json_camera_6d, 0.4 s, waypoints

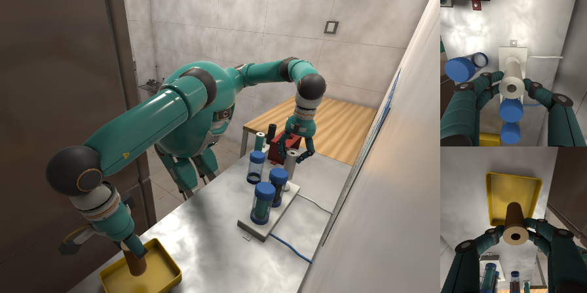R -186 212 463, 7 76 65, -78 -36 51, 29, tips 0 -22 145, 12 24 146, -12 23 146. L 240 34 725, -5 85 53, 78 36 -51, 28, tips 0 22 144, 12 -24 146, -12 -23 146. Base. Camera 565, 5 -85 -52
{"right": {"position": [-0.186, 0.212, 0.463], "rotation": [-0.615, 0.546, -0.568, -0.785, -0.356, 0.507], "gripper": 0.029, "thumb": [0.000, -0.022, 0.145], "index": [0.012, 0.024, 0.146], "middle": [-0.012, 0.023, 0.146]}, "left": {"position": [0.240, 0.034, 0.725], "rotation": [0.627, -0.384, 0.678, 0.778, 0.364, -0.513], "gripper": 0.028, "thumb": [0.000, 0.022, 0.144], "index": [0.012, -0.024, 0.146], "middle": [-0.012, -0.023, 0.146]}, "base": [0.000, 0.000, 0.000]}

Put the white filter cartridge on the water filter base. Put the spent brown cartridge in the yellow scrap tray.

{"right": {"position": [-0.187, 0.241, 0.480], "rotation": [-0.616, 0.546, -0.568, -0.784, -0.357, 0.507], "gripper": 0.013, "thumb": [0.000, 0.001, 0.136], "index": [0.012, 0.003, 0.139], "middle": [-0.012, 0.004, 0.140]}, "left": {"position": [0.239, 0.056, 0.742], "rotation": [0.626, -0.384, 0.678, 0.778, 0.364, -0.512], "gripper": 0.013, "thumb": [0.000, -0.009, 0.130], "index": [0.012, 0.002, 0.135], "middle": [-0.012, 0.004, 0.136]}, "base": [0.000, 0.000, 0.000]}
